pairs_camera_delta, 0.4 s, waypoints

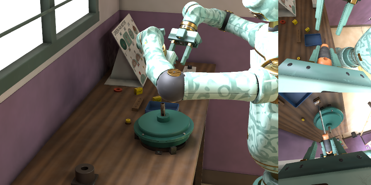R 139 -124 1759, -36 90 -25, 85 21 -49, 52. L 107 -79 1715, 34 46 82, 85 22 -47, 32. Base. Camera 801, 1 -93 -37

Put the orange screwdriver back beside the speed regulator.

R: position x=-13 y=+37 z=-14 rotation rx=-1.5 ry=+0.3 rz=+0.5 | L: position x=+0 y=+0 z=+0 rotation rx=-0.1 ry=+0.1 rz=-0.1 grip=-9 | base forward=+0 left=+0 turn_left=+0.0
